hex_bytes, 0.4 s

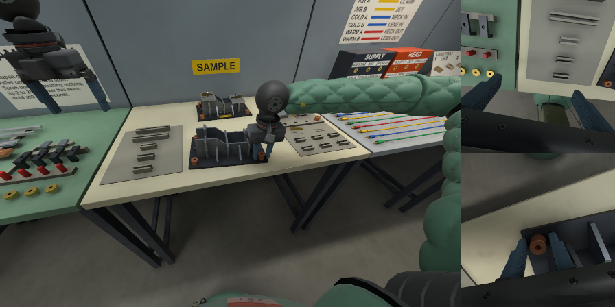R 111 373 406, 0 100 0, -99 0 -12, 35. L -387 176 374, 0 100 0, 99 0 11, 110. Camera 389, 0 67 74, 100 0 0

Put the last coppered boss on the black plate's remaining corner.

7FC7F3731800800800AF2805801802800800800000
